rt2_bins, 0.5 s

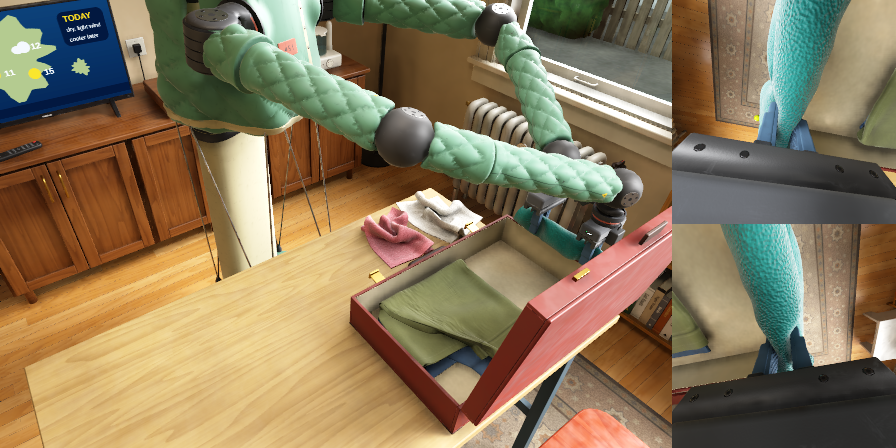R 1011 -64 123, 0 0 -100, 43 90 0, 17. L 877 2 122, 0 0 -100, -43 -90 0, 16. Base. Camera 896 -1135 939, -37 68 -63, 87 49 1

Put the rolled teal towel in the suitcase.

0 121 113 114 128 128 128 221 121 114 114 128 128 128 223 128 128 128
